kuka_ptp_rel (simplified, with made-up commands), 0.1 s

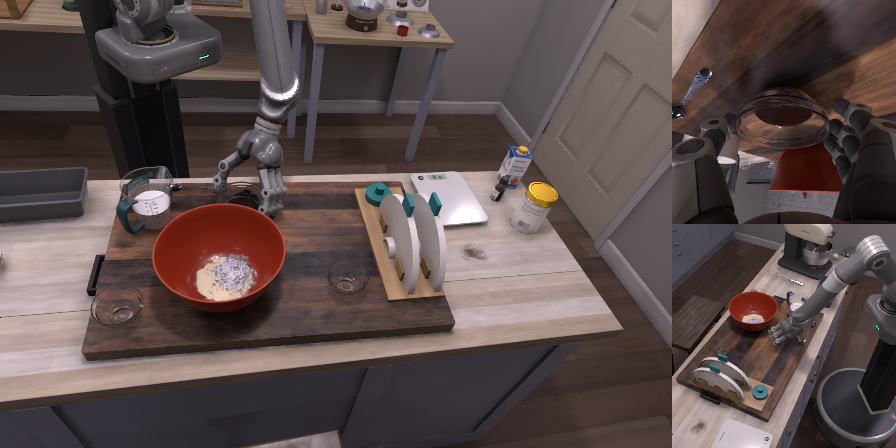R joints -24 40 -21 116 -45 33 20, 563 -86 85, 10 -49 -87, 98 22 0, 124, tips 0 -75 176, 30 73 178, 0 72 178, -30 72 178. Torso joints 862. Base. Camera 1213 -575 852, -41 56 -72, 72 68 12

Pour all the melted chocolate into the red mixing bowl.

GRIP(109.6)
SET_thumb({thumb_x 0.0, thumb_y 1.0, thumb_z 0.0})
SET_index({index_x 0.0, index_y -3.6, index_z -0.1})
SET_middle({middle_x 0.0, middle_y -4.3, middle_z -0.1})
SET_ring({ring_x 0.0, ring_y -4.3, ring_z -0.1})
